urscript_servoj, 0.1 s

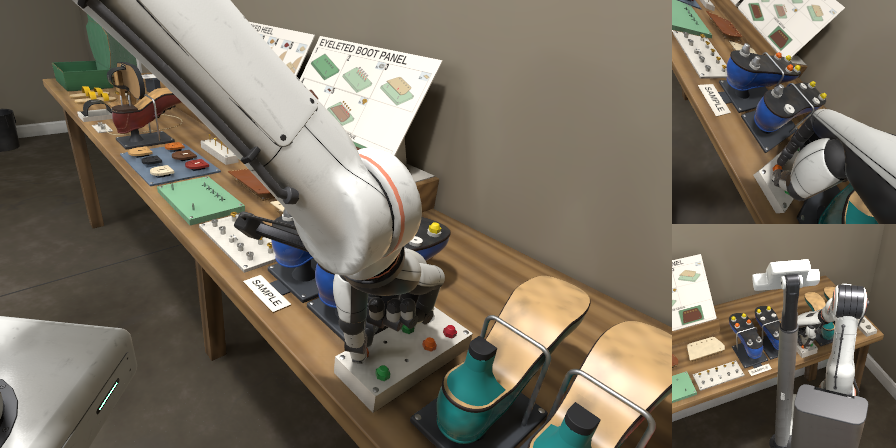R joints -11 9 128 47 42 -115, 484 209 46, -1 0 -100, 37 93 -1, 0, tips 21 51 176, 23 80 177, 9 62 99, -14 58 88, -30 57 80. Torso joints 439. Base. Camera 458 -233 458, -4 88 -48, 100 8 6
servoj([-0.1923, 0.1616, 2.2305, 0.8244, 0.7411, -2.0011])
rq_move(255)
set_thumb([0.021, 0.051, 0.176])
set_index([0.023, 0.080, 0.177])
set_middle([0.009, 0.062, 0.099])
set_ring([-0.014, 0.058, 0.088])
set_little([-0.030, 0.057, 0.080])
set_torso([0.439])
set_base([0.000, 0.000, 0.0000])

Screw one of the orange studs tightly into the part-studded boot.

servoj([-0.1927, 0.1548, 2.2278, 0.8121, 0.7473, -1.9892])
set_thumb([0.022, 0.057, 0.175])
set_index([0.024, 0.076, 0.176])
set_middle([0.009, 0.062, 0.100])
set_ring([-0.014, 0.058, 0.089])
